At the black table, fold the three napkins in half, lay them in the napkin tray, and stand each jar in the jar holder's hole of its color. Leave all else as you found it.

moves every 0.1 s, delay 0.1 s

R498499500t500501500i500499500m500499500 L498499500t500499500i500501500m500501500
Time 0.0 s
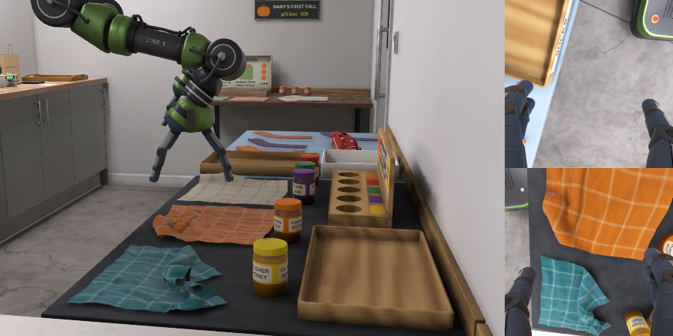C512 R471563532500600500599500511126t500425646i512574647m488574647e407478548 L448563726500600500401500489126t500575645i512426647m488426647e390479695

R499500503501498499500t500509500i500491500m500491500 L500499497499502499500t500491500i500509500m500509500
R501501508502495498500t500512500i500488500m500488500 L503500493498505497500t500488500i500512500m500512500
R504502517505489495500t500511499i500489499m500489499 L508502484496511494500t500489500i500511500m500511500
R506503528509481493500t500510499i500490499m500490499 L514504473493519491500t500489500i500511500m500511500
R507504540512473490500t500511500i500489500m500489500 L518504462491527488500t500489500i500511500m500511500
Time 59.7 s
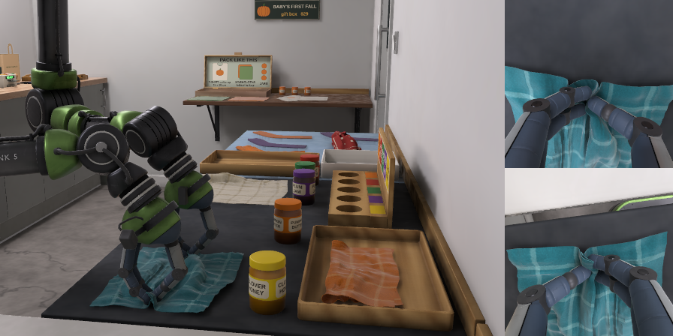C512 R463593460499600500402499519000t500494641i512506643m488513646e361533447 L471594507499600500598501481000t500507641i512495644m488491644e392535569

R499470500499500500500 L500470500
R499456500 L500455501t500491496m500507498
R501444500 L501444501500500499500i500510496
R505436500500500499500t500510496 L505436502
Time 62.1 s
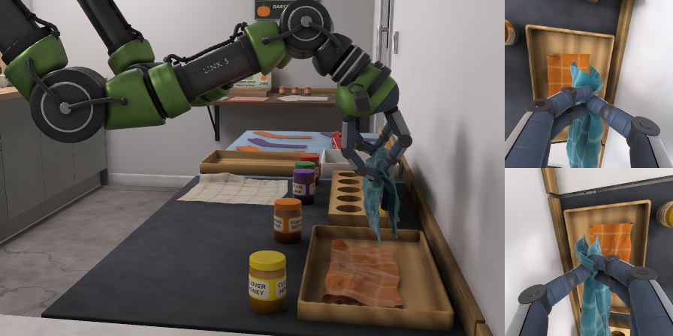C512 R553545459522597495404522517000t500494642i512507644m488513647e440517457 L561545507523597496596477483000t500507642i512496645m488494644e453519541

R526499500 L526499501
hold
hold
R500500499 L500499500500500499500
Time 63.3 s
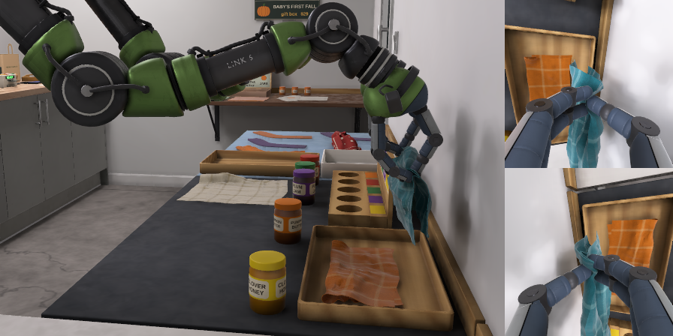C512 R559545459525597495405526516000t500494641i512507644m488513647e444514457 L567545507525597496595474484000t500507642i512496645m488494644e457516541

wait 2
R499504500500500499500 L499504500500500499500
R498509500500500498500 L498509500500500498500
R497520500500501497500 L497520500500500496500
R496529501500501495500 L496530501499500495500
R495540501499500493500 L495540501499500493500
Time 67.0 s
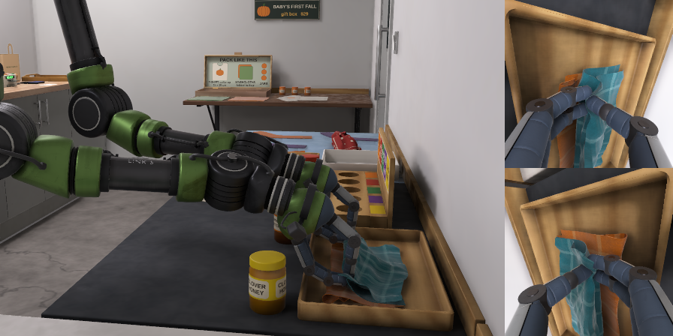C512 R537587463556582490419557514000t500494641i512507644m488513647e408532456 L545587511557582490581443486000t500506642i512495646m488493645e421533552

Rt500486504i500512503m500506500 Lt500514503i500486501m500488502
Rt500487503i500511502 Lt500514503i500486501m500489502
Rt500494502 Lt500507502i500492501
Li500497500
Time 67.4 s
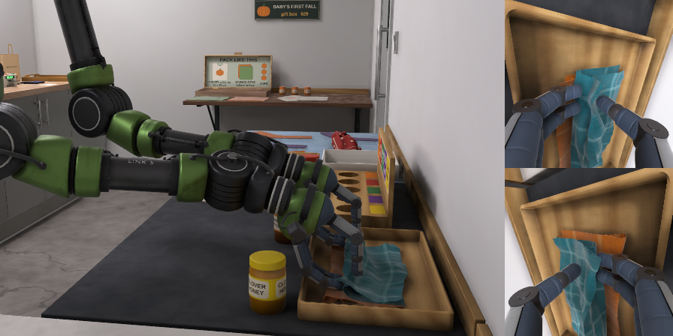C512 R537587463556582490419557514021t500480645i512518646m488518647e408532456 L545587511557582490581443486021t500520645i512481647m488482646e421533552

Ri500501500 Lm500499500
R499498500 L498498500
R497495500 L497496500
R494490500 L494491501
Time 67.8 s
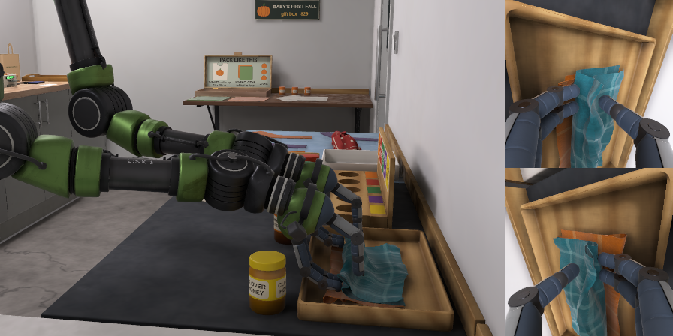C512 R537587463556582490419557514022t500480646i512519646m488519647e408532456 L545587511557582490581443486023t500520646i512481647m488481646e421533552

R491484501 L491485501
R487478501 L487477502
R483472502500499502500 L484471502501500502500
R481466502500500505500 L480465503501500505500
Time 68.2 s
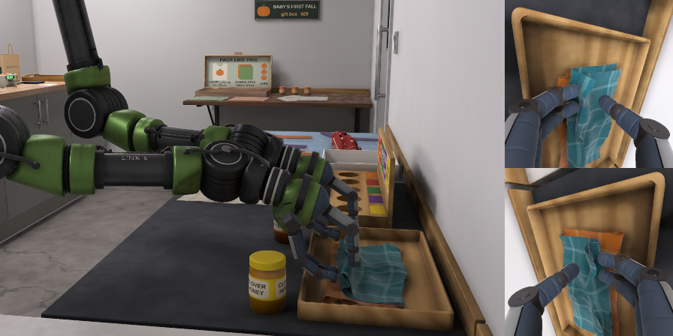C512 R534581463556582490419557514022t500480646i512519646m488519647e404533455 L542581512556582491581443487023t500520646i512481647m488481646e418534553

R478462503501500509500 L478461503502500510500
R478460503502500513500 L477460503502500513500
R478462504502499515500 L477462503502501515500
R480467504502499514500 L480468502502501514500
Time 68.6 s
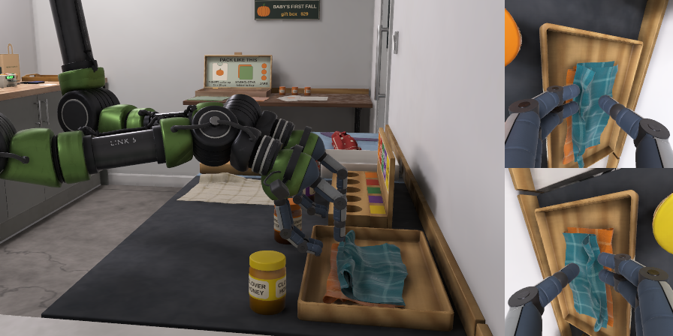C512 R528570464547588492414548516022t500480646i512519646m488519647e401534455 L536570513547588493587452486023t500520646i512481647m488481646e415535554

R484475504502499511500 L484475501502501511500
R489483503501499508500 L489483501501501508500
R493490502 L493490500
hold
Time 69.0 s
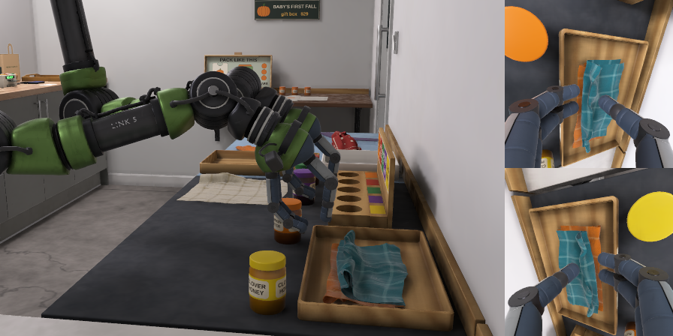C512 R524564465538592493409539515022t500480646i512519646m488519647e403534455 L532564513538592493591461484023t500520646i512481647m488481646e416534554

hold
hold
hold
R507502499 L506502499
R516506498500500499500 L514505497500499499500
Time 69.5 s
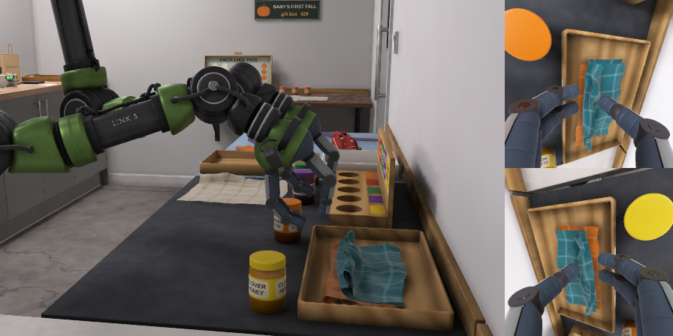C512 R523563465537593493409538515022t500480646i512519646m488519647e403534455 L531564513537593493591462484023t500520646i512481647m488481646e417534554

R532512496500500498500 L530511494500499498500
R545518494 L544517491
R557523493500500497500 L555523489500499497500
R561526493500500497500 L560526488500499497500
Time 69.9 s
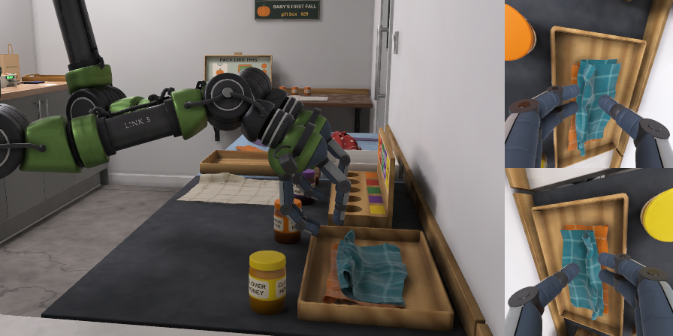C512 R533567464538592493409539515022t500480646i512519646m488519647e413531456 L540567511538592494591461485023t500520646i512481647m488481646e426532550

R555530493500500497500 L554530490500499497500
R543533494500500497500 L543532493500500497500
R524534497 L524534496
R507532499 L506532499
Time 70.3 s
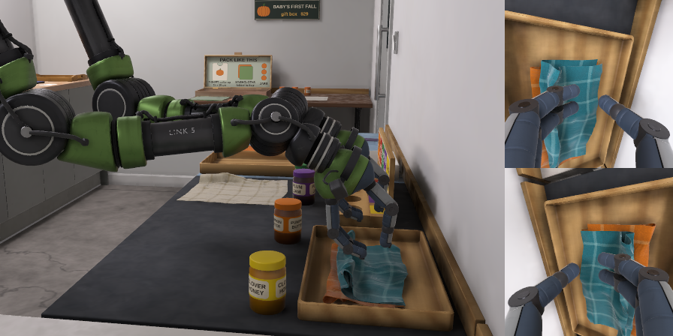C512 R550577462541591493410541515022t500480646i512519646m488519647e426525457 L557577508541591494590459486023t500520646i512481647m488481646e438527546

R491526501 L491527501
R481521503 L481520503
R476516504 L476515503
R475512504 L475512504
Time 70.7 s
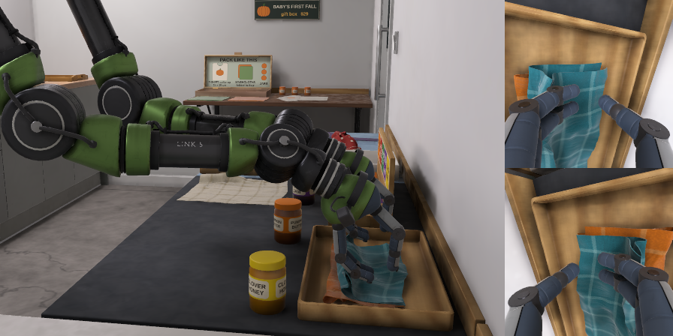C512 R548585462541591493410542515022t500480646i512519646m488519647e424527457 L555585508542591494590458485023t500520646i512481647m488481646e436528546

R477510504 L477510504
R479508503 L478509503
R482507503 L482507503
R485504502 L485504502
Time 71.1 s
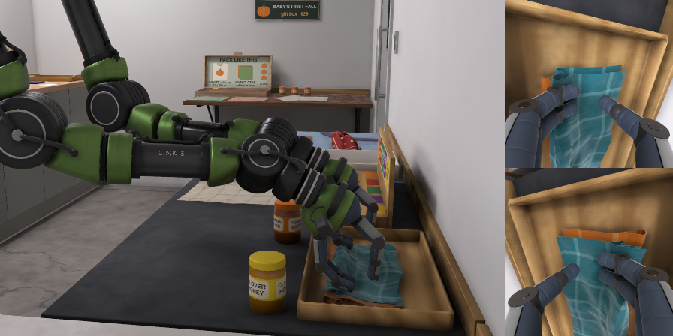C512 R541588463542591493411542515022t500480646i512519646m488519647e417529457 L548588509542591494589458485023t500520646i512481647m488481646e430531548

R488499501 L489498502
R492490501500500501500 L492491501500500501500
R492478501501500502500 L492478501500500502500
R490466501501500504500t500496500i500504500m500504500 L490466501500500504500t500504499i500496500m500496500
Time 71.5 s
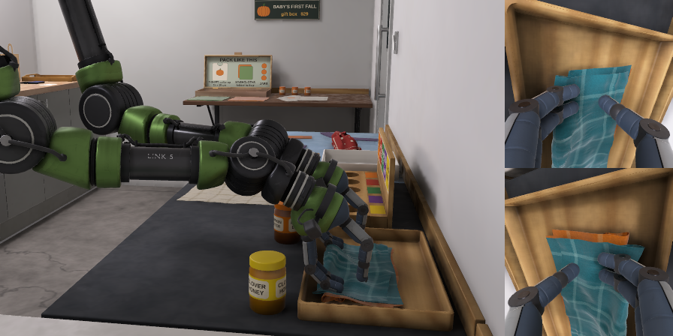C512 R538588464541591493410542515022t500480646i512519646m488519647e414530456 L545588510541591494590458485023t500520646i512481647m488481646e427532549

R482457503501500506500t500488500i500512500m500512500 L482457502501500506500t500512499i500488500m500488500
R474452504501500508500t500480500i500520500m500520500 L473452504501500508500t500520500i500480500m500480500
R461453505501499510500t500480500i500521500m500521500 L461453505501500510500t500520500i500479500m500479500
R451456504502499511500 L452456507502500512500i500486500
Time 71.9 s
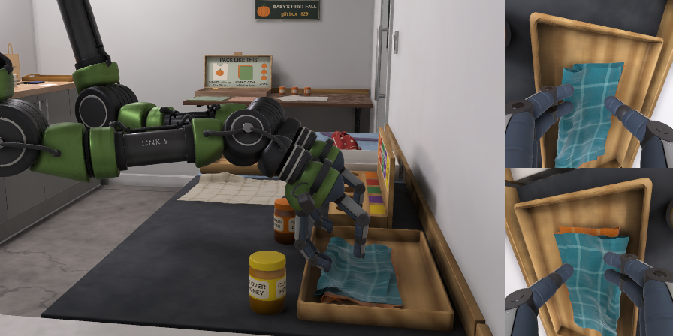C512 R533576464536593494408536516051t500465646i512533647m488533647e410532456 L540576511536593495592464485051t500535646i512467647m488467647e423533551

R442466501502500513500 L443467508502500513500t500507500
R435478497503500515500 L438477508502500515500
R431489492503500516500 L434489509503500516500
R428496489503500517500 L433496509503501517500
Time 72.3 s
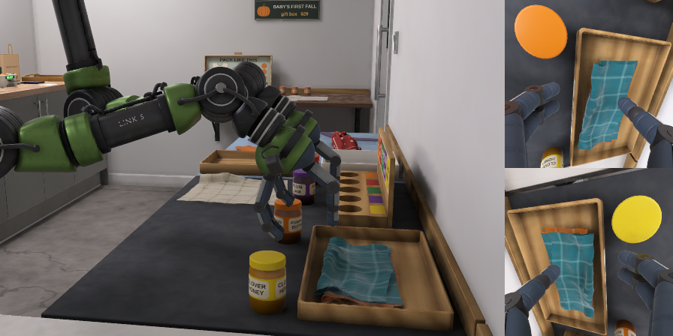C512 R516566465523597497404524516071t500456646i512544646m488543647e401534454 L523566513523597496596476485071t500545646i512457647m488456646e416535554

R429500487502500517500 L434500510503501516500
R432501487502501516500 L437501509502501516500
R443502489502501513500 L448501508502500513500
R457501492501501510500 L460501506502500510500
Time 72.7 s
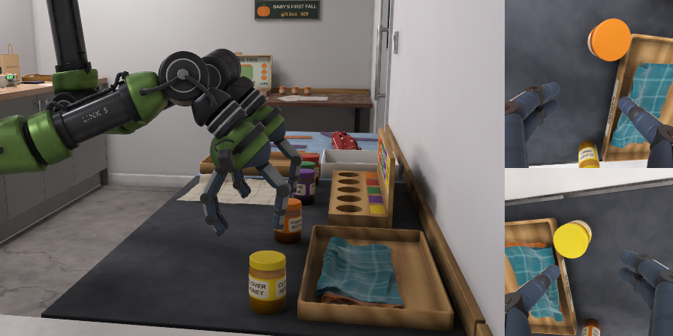C512 R494565462507600500402507517071t500456646i512544646m488544647e390536452 L504565516507600499598493483071t500545646i512457647m488456646e407536557

R474501495 L475501504
hold
L495501501500500502500
R498500500500500501500
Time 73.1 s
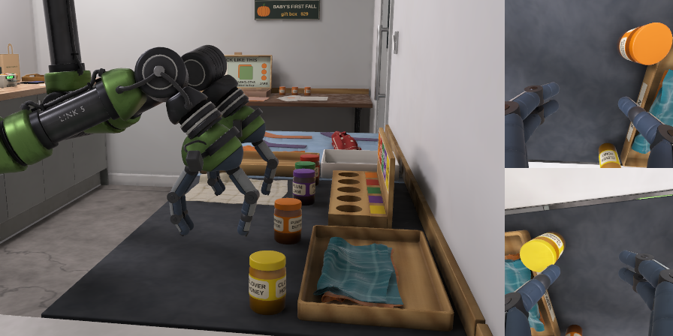C512 R486566460501600500402501517071t500456646i512544646m488544647e387536452 L496566518501600501599499483071t500545646i512457647m488456646e405536558

hold
L499499500
B500501500
B499505500
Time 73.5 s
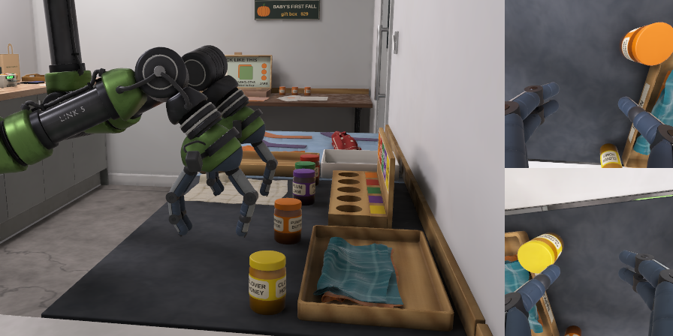C512 R486566460500600500402500517071t500456646i512544646m488544647e387536452 L496566518500600500599500483071t500545646i512457647m488456646e405536558

B498511500
R499499501 B497519500
B496527501
B494535501
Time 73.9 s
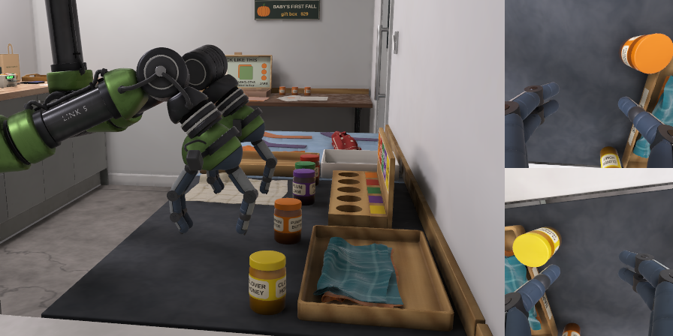C512 R486566466500600501402500517071t500456646i512544646m488544647e387536459 L496566524500600501599500483071t500545646i512457647m488456646e405536565

B493543501
B492549500
B491555501
B490560501
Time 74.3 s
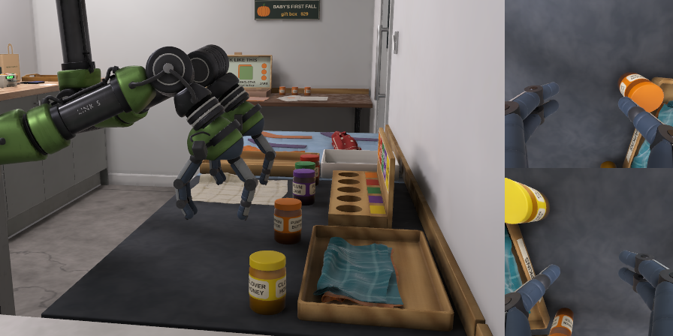C512 R486566486500600500401500517071t500456646i512544646m488544647e387536478 L496566544500600501599500484071t500545646i512457647m488456646e405536585

B489565501
B488569501
B488572501
B488574501
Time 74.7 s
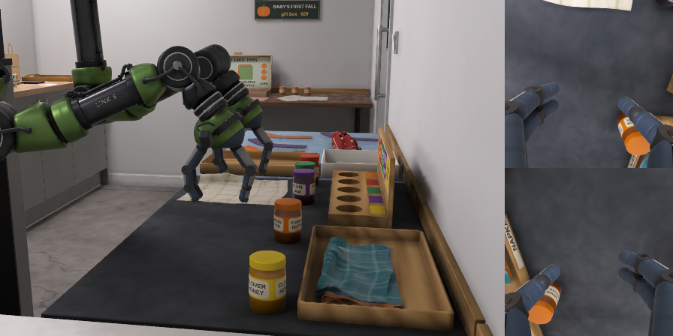C512 R486566515500600500401500517071t500456646i512544646m488544647e387536506 L495566573500600501599500484071t500545646i512457647m488456646e405536613

B488574501
B487575502
B488574502
B488573501
